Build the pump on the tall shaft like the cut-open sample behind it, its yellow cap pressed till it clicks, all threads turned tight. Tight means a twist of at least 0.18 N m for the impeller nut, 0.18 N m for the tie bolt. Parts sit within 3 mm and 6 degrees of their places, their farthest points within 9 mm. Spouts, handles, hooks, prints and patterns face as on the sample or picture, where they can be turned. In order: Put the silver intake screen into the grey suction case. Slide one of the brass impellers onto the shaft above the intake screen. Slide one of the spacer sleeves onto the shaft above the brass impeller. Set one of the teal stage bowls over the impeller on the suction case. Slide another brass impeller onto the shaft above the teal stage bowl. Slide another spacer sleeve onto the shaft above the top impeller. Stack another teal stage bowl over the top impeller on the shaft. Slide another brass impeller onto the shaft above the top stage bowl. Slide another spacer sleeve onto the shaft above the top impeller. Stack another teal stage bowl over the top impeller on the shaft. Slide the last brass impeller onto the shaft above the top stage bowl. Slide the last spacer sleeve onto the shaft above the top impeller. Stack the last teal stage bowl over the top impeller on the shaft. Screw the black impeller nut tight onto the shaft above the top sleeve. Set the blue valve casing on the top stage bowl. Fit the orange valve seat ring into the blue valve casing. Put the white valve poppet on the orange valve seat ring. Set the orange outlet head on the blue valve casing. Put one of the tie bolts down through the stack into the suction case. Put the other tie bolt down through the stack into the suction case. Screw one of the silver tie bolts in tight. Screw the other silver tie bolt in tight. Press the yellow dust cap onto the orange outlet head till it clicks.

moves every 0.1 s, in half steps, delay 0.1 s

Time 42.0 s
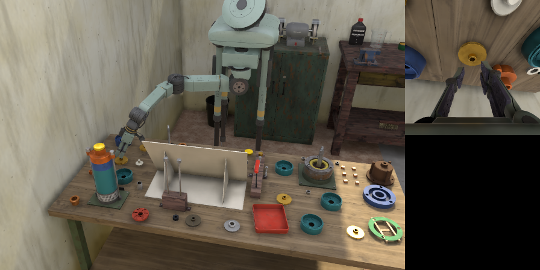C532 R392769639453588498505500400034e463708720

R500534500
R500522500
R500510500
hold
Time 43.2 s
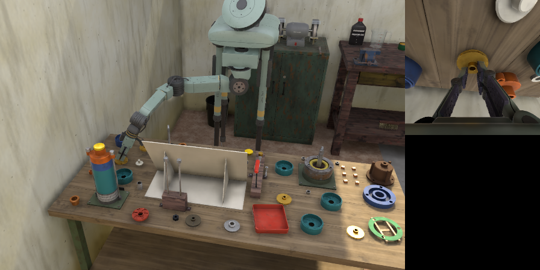C532 R392776639453588498505500400019e463711720

hold
R503476500500494500500
R512450502500486500500
R527428505500478500500
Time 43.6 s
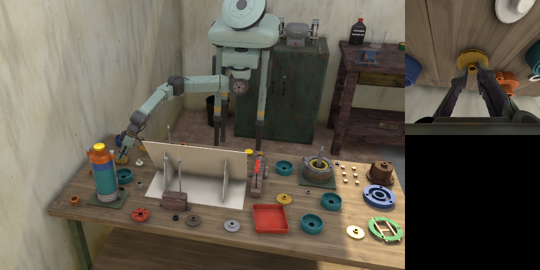C532 R393771639453588496510500400019e463708722

R547420506500474500500
R559414505500472500500
R567414504500468497500
R574414504500466497500e509464552
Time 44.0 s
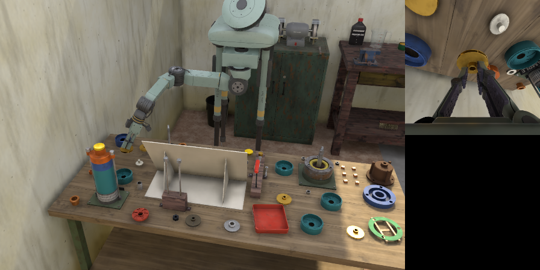C532 R405753641455588486531500405019e464698734

R576416506501464498500
R576418506500464500500
R577418504500464500500
R580420504501464498500
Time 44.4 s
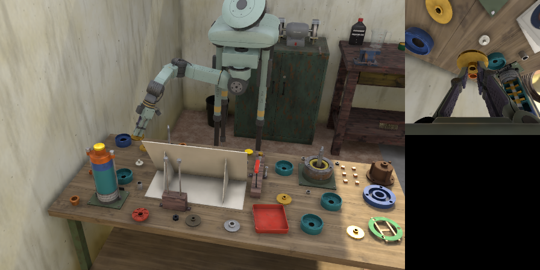C532 R419738642459588476552500414019e466693743

R581424505501464498500
R586430506498464499500
R587440505498466499500
R587460505501468498500
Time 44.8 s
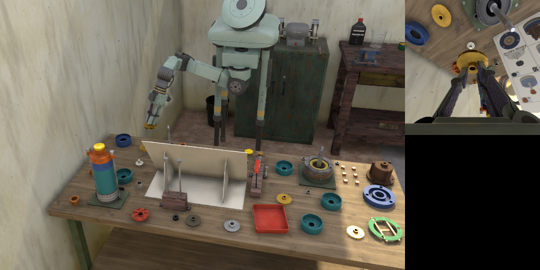C532 R437722644467588466572500431019e470687752

R584480505501472498500
R574502504498476499500
R564516504498482499500
R536514501500490500500
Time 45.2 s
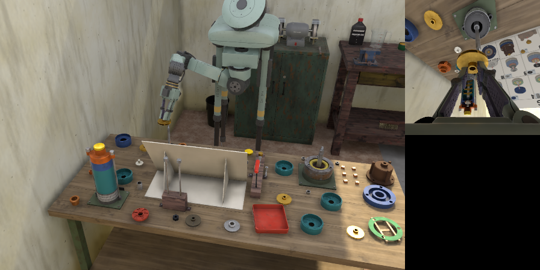C532 R456720645475588460585500447019e472687758

hold
hold
hold
R502512501
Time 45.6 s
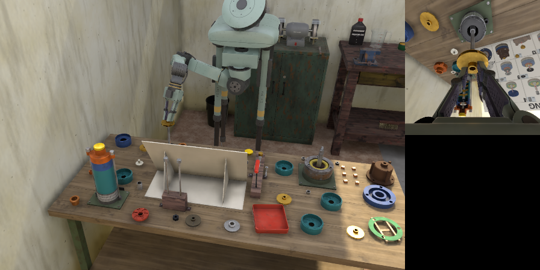C532 R457721645476588460586500449019e471687758

R502526501
R502532501
R502534501
R500540500
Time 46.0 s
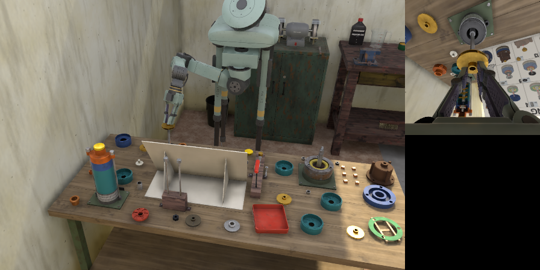C532 R458726645476588460586500449019e471690759

R500548500
R500560500
R502570501
R500574500
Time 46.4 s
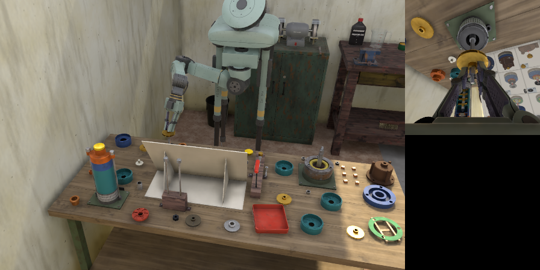C532 R458740645476588459586500449019e470697760

R500572500
R502570501
R502566501
R500548500e497534500
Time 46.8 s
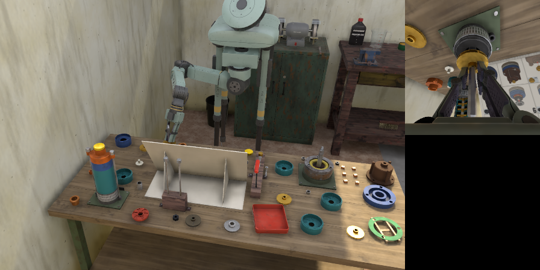C532 R458756646476588460586500449019e469704761

R500524500e498520499
R502512501
hold
R500502500501500498500
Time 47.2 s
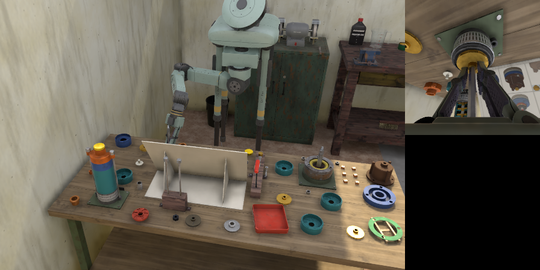C532 R458759646476588459586500449019e469707761

hold
hold
R500502500500500500512
hold
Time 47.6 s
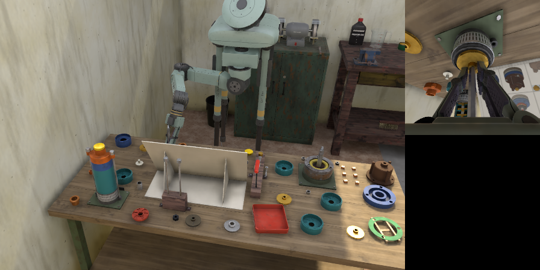C532 R458759646476588460586500449019e469707761

hold
hold
hold
hold
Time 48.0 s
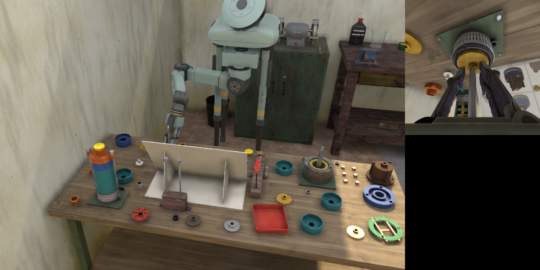C532 R458759646476588460586500449031e469707761

R501474498
R503442500
R502414501
R499404502
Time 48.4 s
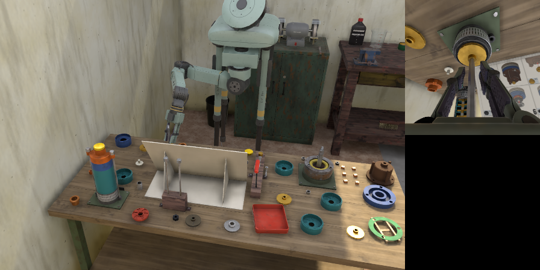C532 R458748646476588460586500449031e470701761

R496400499
R497404497
R498416499
R503428500501500498500
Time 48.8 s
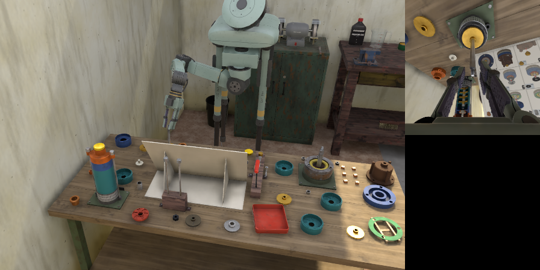C532 R457730646476588460586500449031e471692760

R523450498503502497500
R546474494504504498500
R568492494504504498500
R582502492504502498503
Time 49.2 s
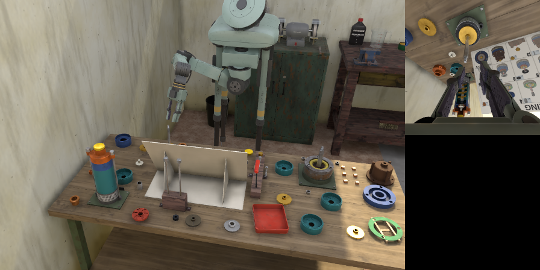C532 R464720645476590462585500447031e472685757

R592512493504502498500
R602518493505504497500
R604520493504504495500e496482455
R606524492504504495500e485504440
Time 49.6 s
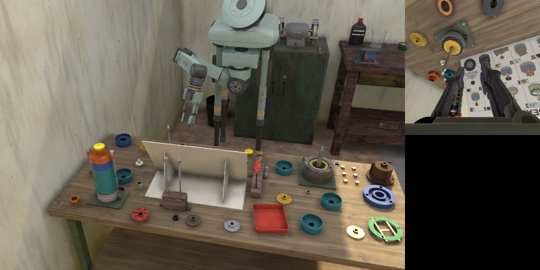C532 R488724644477591466583500445034e472678749

R609526491507504495500e484500429
R609526491507504495500e490488421
R606524492504504495500e489502410
R607526493504504495500e495500402
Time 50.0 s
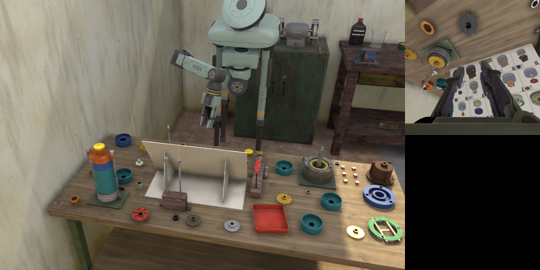C532 R509728643478593470582501442034e470677737

R604528493504504495500e502502395
R607528493505502497500e509506383
R607526493504502495500e522494386
R609528494504504495500e530500379
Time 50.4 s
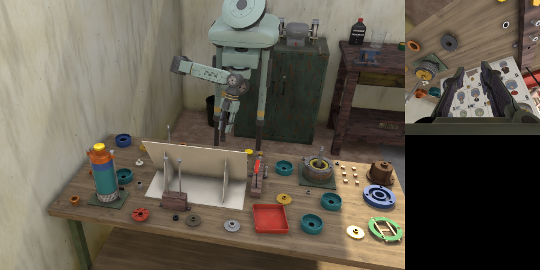C532 R533735641479594473580501441034e470678713

R606528497504504495500e538512376
R606530497e552502382
R603528498501502498500e564492389
R608528499501504498500e570516381
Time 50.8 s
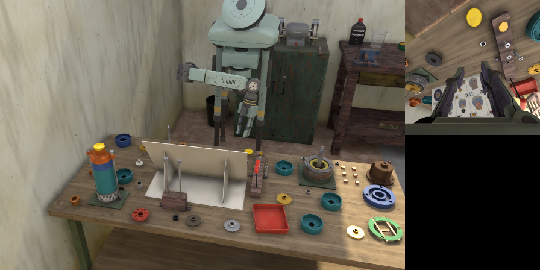C532 R556741641480595476579501439034e480678686

R608530499503504497500e582526386
R605532499e588512404
R608530499500502497500
R608530499500502497500
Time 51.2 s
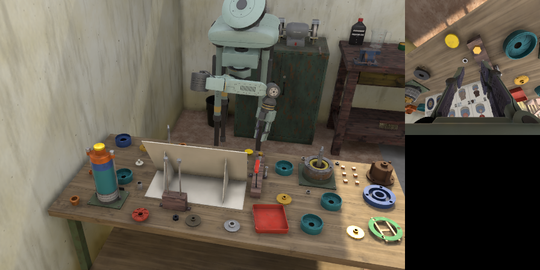C532 R579747641480596478577501436034e498680663

R605530499501502498500
R603530498501502498500
R606532497500502497500
R603534498500502497500
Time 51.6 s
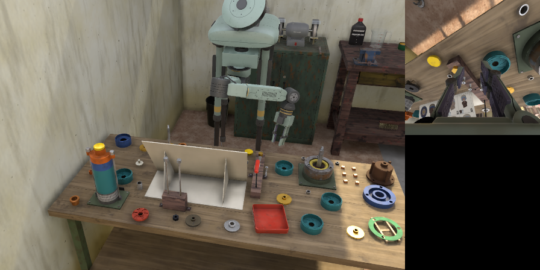C532 R603754641480596479576501435034e523681648

R602536499500502497500
R599540499500502497500
R591542497
R578544497500500497500
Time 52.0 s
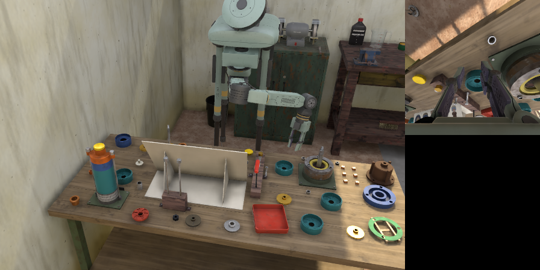C532 R625763641480596479574501433034e546686641

R565544497
R551538498e551518498
R528520497e530504501
R508506499
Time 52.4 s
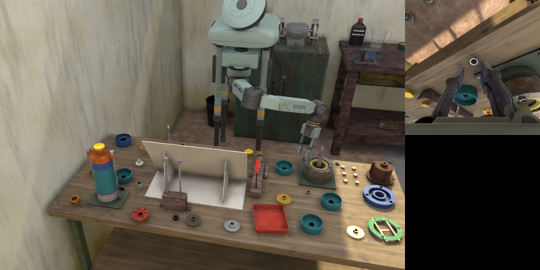C532 R638772641481596479574500433034e563692640

hold
hold
R500518500500502500500
R500534500
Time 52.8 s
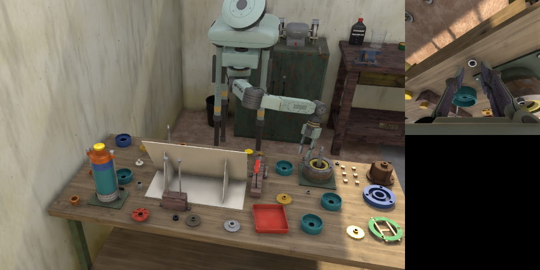C532 R638772641481596479574500433034e562692640

R500536500
R500526500
R500514500
hold
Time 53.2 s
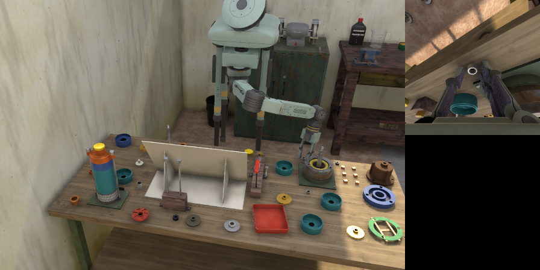C532 R638779641481596480574500432034e564695639

hold
R500500500501500498481
hold
hold
hold
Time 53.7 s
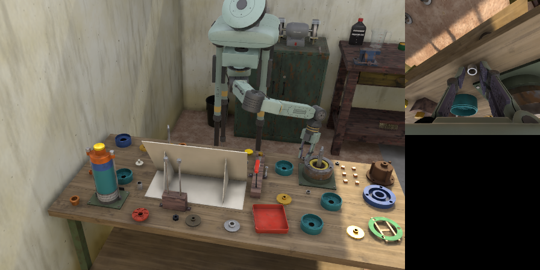C532 R638779641482596480574500432027e563696639

hold
hold
R500500500499500502496
hold
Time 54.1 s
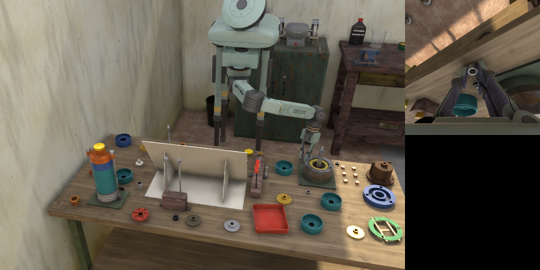C532 R638779641482596480574500432019e563696639

hold
hold
hold
R493480502
R483462502
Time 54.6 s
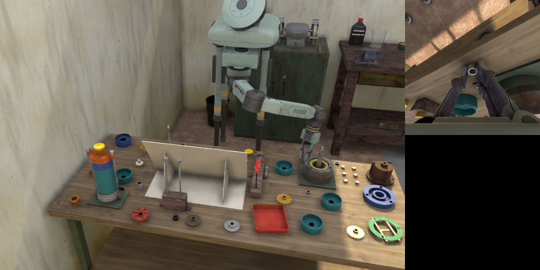C532 R638779641481596479574500432018e564695639

R456450500
R428448502
R411448504
R402452505
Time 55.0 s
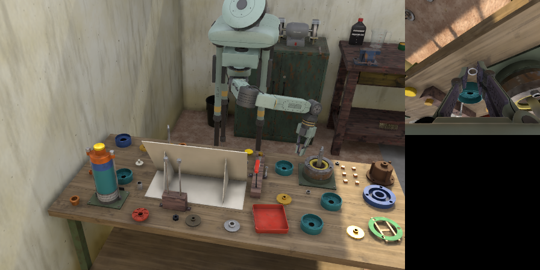C532 R629769641482596479574499433018e553689640

R398456504502500501500
R397460502
R392462504e389486540
R391466506502500501500e383518541
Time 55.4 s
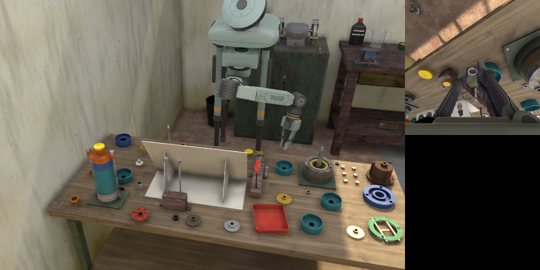C532 R607759642482596479574499433018e530681645

R391468503e384522549
R391470503
R392470504
R391470503
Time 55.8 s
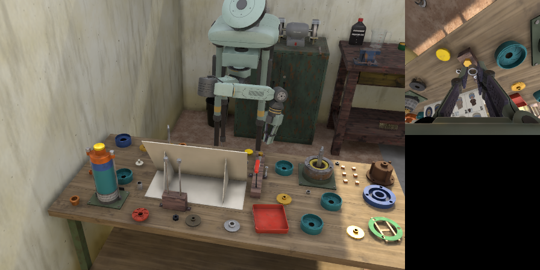C532 R581751642482596480574500433018e499683661

R394472503
R391472503
R391472503e421500614
R391472503e431504617
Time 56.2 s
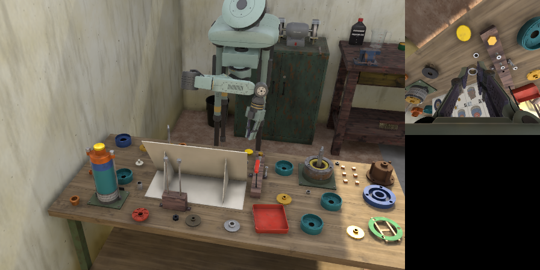C532 R560745643482596480574500433018e483683677

R392472504e444516612
R395472504e453522607
R392472504e463524604
R392472504e472522599
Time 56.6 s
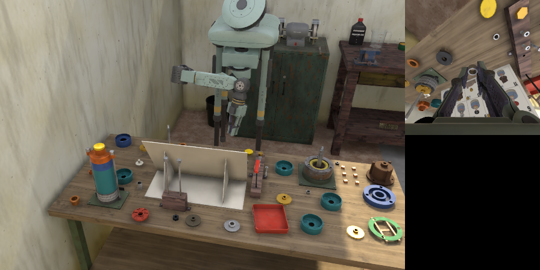C532 R536739643482596480574500433018e470687702

R394474506e483516592
R392472504e491502592
R395472504e496504580
R392472504e498512568
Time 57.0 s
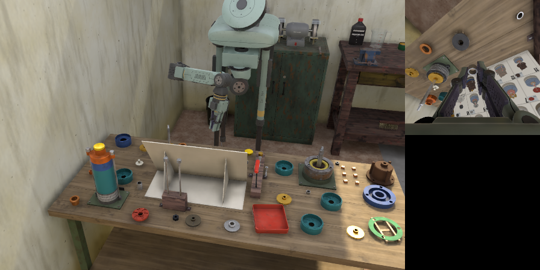C532 R513733644482596480574500433018e465690723

R390474505e501510561
R392476504e511480559
R392476504e512478551
R395476504e506496536
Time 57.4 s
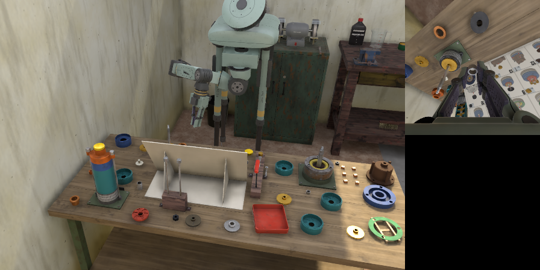C532 R489727645482596480574500433018e466690738

R398482504
R402486505
R419496503
R438502503
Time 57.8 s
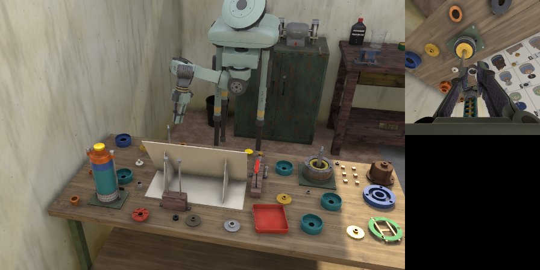C532 R466723646482596480574500433018e467691743

R466504500
hold
R501500498
hold
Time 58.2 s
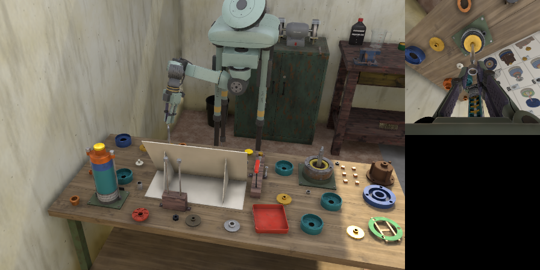C532 R458724646481596480574500433018e466692744

R500502500
R498514499
R498526499
R498532499
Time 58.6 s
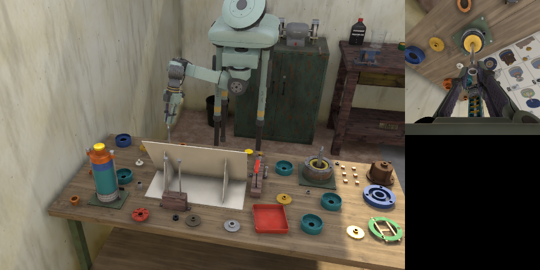C532 R458726646481596480574500433018e466693744

R500534500
R502544501
R500556500
R500568500
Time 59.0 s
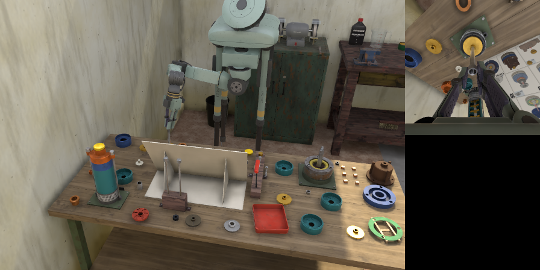C532 R458733646481596480574500433018e466697745

R500576500
R500574500
R500570500
R500552500
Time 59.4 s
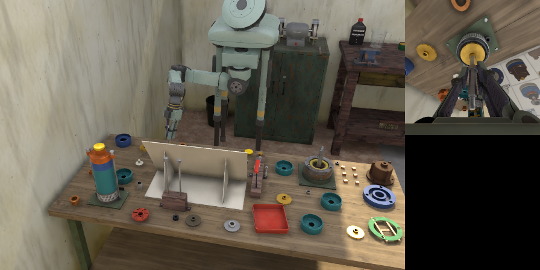C532 R458751645481596480574500433018e465706747

R502534501
R502514501
hold
R500506500
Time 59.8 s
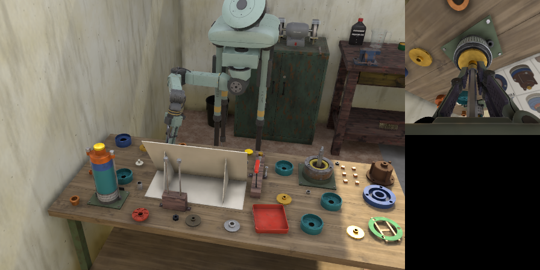C532 R458756646481596480574500433018e465708748

hold
R500500500500500500512
hold
hold
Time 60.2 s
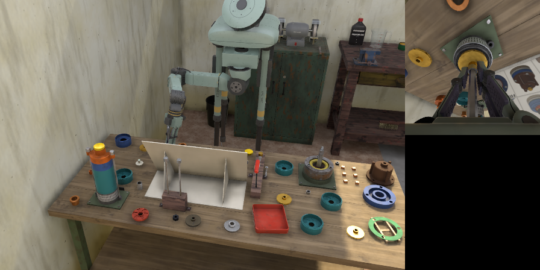C532 R458757646481596480574500433019e465709748

hold
hold
hold
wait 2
R498470499
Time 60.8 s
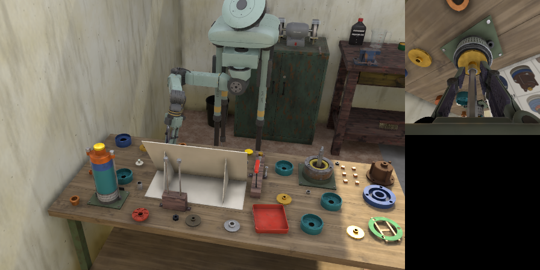C532 R458757646481596480574500433031e465709748

R497438500
R499412502
R500402500e502456488
R501394498
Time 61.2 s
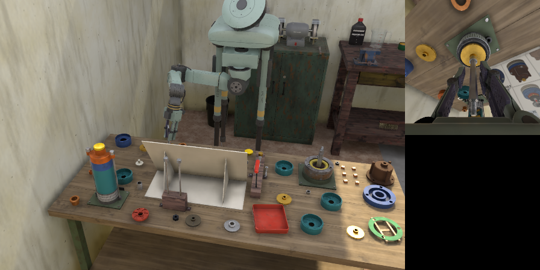C532 R457746646481596480574500433031e465703747

R503402500
R500420497499500502500
R492440494497500503500
R478470482496500502500
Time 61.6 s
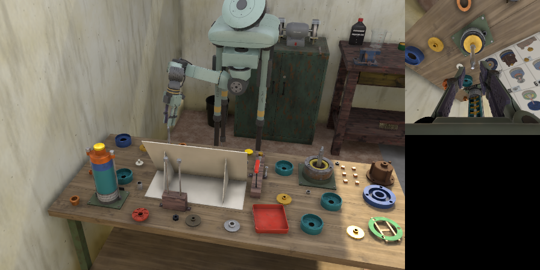C532 R458724646481596479574500433031e466692745

R465494473496500502540
R456514466496502505540
R451526462496500505540
R448534457496500505540
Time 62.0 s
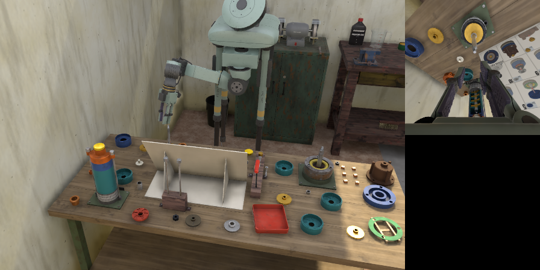C532 R451722640479595477574500432034e466691741

R445540457495500506540
R442544457495500506540
R442548457493500505540
R442550457493500505540
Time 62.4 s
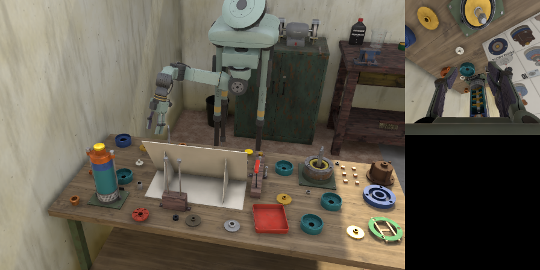C532 R439730631476593474574500433068e464696733

R441552456495500506532
R441550456495500506500
R441552456495500506500
R442552457493500505500
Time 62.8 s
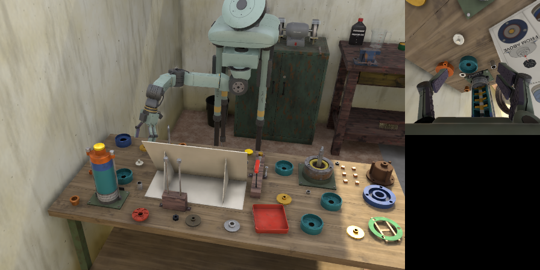C532 R426741621473592471574500433103e463702725

R442552457493500505500
R445550457495500506500
R445550457495500506500
R451548459495500506500
